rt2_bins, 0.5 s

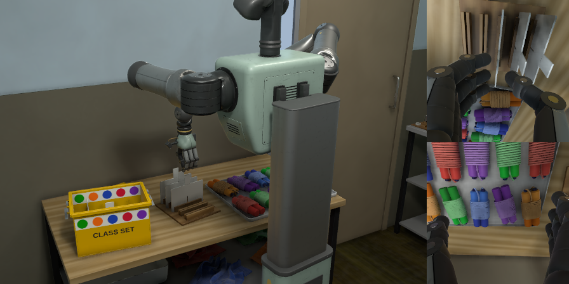R 461 -333 276, 0 0 -100, 0 100 0, 126, tips 0 -75 145, 23 74 147, 0 74 147, -23 74 147. L 541 14 210, 0 -1 -100, 100 7 0, 18, tips 0 18 144, 23 -17 146, 0 -17 146, -23 -17 146. Base. Camera -979 905 963, 78 -53 -35, -56 -83 -1

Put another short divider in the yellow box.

0 128 128 128 128 128 128 0 128 128 128 128 128 128 128 128 128 128 128 128 128 125 121 128 128 126 219 128 128 128 128 128 128 128 128 128 128 128 128 128 128 128
